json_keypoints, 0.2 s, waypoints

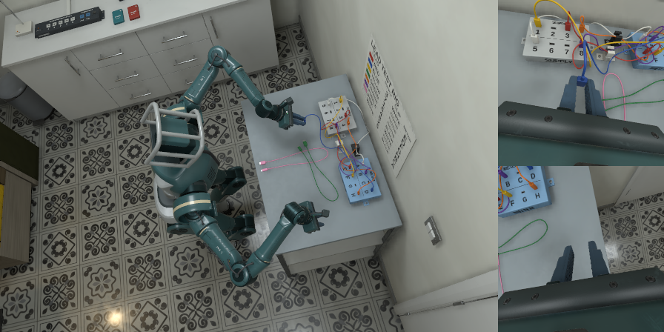R 519 -358 168, 44 1 -90, 0 -100 -1, 25. L 567 112 127, 74 -13 -66, -17 -99 1, 15. Base. Camera 405 -749 1699, -7 41 -91, 97 -19 -16
{"right": {"points": [466.2, -358.6, 275.7, 518.6, -335.4, 167.9, 518.6, -380.7, 167.6]}, "left": {"points": [478.5, 127.6, 205.8, 564.4, 94.8, 126.7, 570.2, 129.1, 126.6]}, "base": [0.0, 0.0, 0.000]}

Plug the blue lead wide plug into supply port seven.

{"right": {"points": [466.2, -358.7, 275.6, 518.7, -335.4, 167.8, 518.6, -380.7, 167.5]}, "left": {"points": [525.0, 139.3, 193.4, 614.5, 119.9, 115.1, 616.5, 139.8, 115.0]}, "base": [0.0, -0.1, 0.000]}
